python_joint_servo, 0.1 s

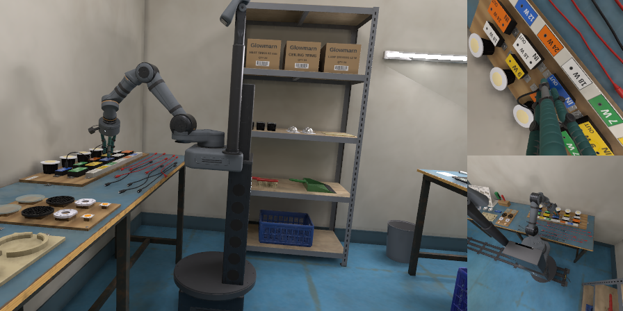R joints -41 45 32 107 -59 41 114, 609 -49 832, 23 -44 -87, -97 -7 -23, 24. Torso joints 634. Base. Camera -154 1601 1124, 6 -99 -16, -100 -7 6
arm.servo_j([-0.719, 0.777, 0.550, 1.862, -1.026, 0.711, 1.993])
arm.gripper.move(0.024)
torso.move(0.634)
base.move(0.000, 0.000, 0.000)

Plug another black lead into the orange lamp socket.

arm.servo_j([-0.720, 0.777, 0.550, 1.862, -1.027, 0.712, 1.994])
arm.gripper.move(0.026)
